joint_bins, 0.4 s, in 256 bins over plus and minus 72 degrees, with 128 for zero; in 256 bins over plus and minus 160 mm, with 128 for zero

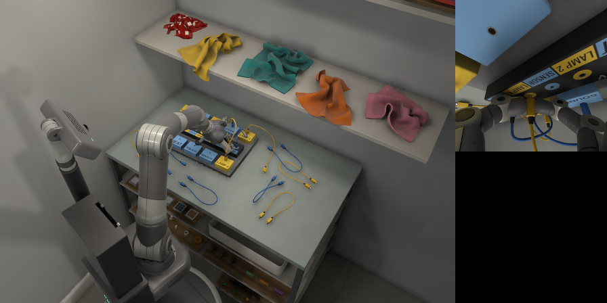R joints -36 19 -4 107 -60 45 -6, 646 210 49, 57 -21 -79, 45 89 9, 6, tips 0 -17 157, 30 125 156, 0 13 158, -30 126 156. Torso joints 533. Base. Camera -233 -691 1381, 46 48 -74, 73 -69 0

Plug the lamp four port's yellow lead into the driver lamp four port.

129 128 128 128 129 127 128 0 128 128 128 128 128 128 128 128 128 128 128 128 128 128 128 128
